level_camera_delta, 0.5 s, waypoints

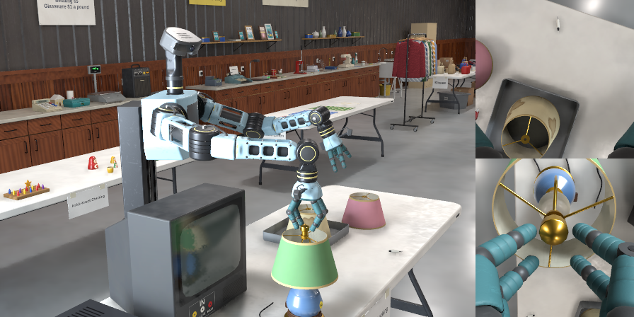R 193 552 1559, 0 100 0, -89 0 45, 33, tips 18 -24 131, 19 25 131, -19 24 131, -19 -25 131. L 410 515 2134, 43 89 -13, -29 0 -96, 112, tips 19 94 113, 19 -94 113, -19 -94 113, -19 93 114. Base. Camera 857, 0 22 98, 100 2 0

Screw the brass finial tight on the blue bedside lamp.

R477500495500344500501t500500500i500500500m500500500r500500500 L500500500t500500499i500499500m500499499r500501499 B500500500
